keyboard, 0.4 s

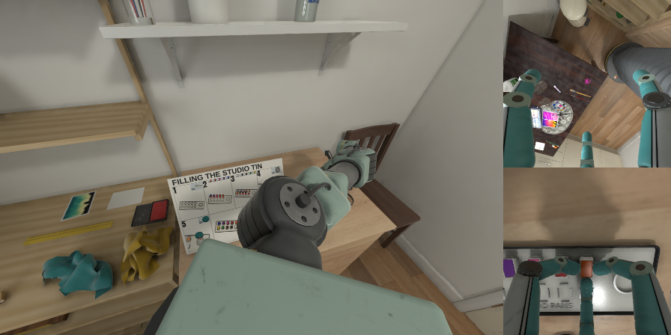R 400 668 644, -4 98 20, 94 10 -32, 19, tips 0 -20 132, 15 9 133, -13 7 131. L -467 217 -359, 0 100 0, 27 0 96, 142, tips 0 82 147, 71 -41 147, -71 -41 147. Base. Head -74 42. Camera 683, 0 67 74, 100 0 0

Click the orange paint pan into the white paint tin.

R> f9 x15 thumb 0 1 0 index -2 -2 -2 middle 3 -1 -1 L> s1
